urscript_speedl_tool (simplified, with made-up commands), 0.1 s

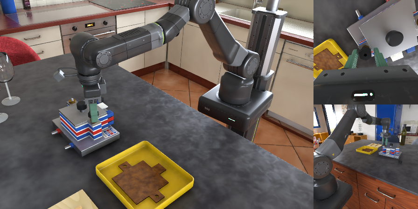R -187 506 735, 0 100 0, -30 0 95, 42. Base. Camera 628, 2 53 85, 100 -4 0

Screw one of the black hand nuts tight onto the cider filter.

speedl(in_tool([0.000, 0.000, -0.007, 0.00, -0.01, -2.17]), a=5)
rq_move(157)
set_base([0.000, 0.000, 0.00])
